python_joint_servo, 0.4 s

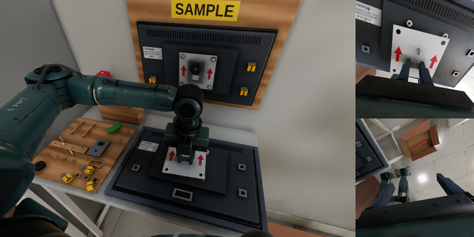R joints 107 78 -74 126 -67 114 -127, 305 -325 317, 0 -1 -100, 0 -100 1, 110. L joints 81 41 -90 116 82 -88 -91, 388 135 109, -1 0 -100, 24 -97 0, 23. Torso joints 395. Base. Head 24 41. Camera 106 34 531, 69 31 -66, 41 -91 0
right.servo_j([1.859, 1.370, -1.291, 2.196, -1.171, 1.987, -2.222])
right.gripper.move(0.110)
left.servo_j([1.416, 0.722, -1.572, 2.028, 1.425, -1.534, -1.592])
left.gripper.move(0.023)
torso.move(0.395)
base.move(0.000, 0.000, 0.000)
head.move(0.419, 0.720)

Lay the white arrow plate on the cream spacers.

left.servo_j([1.394, 0.681, -1.590, 2.011, 1.394, -1.515, -1.636])
left.gripper.move(0.013)
